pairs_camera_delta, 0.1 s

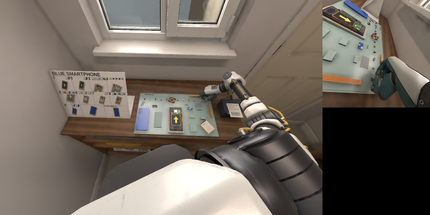R 316 -55 835, -1 54 84, -93 -31 18, 2, tips 18 34 106, 18 57 108, 7 44 69, -10 41 61, -22 39 56. Base. Camera 708, 0 -53 -85

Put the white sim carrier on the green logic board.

position x=-26 y=+2 z=-20 rotation rx=+0.5 ry=-0.9 rz=-1.2 grip=-2 thumb thumb_x=+0 thumb_y=+1 thumb_z=-1 index index_x=+0 index_y=-2 index_z=-1 middle middle_x=+0 middle_y=+0 middle_z=+1 ring ring_x=+0 ring_y=+0 ring_z=+0 little little_x=+0 little_y=+0 little_z=+0
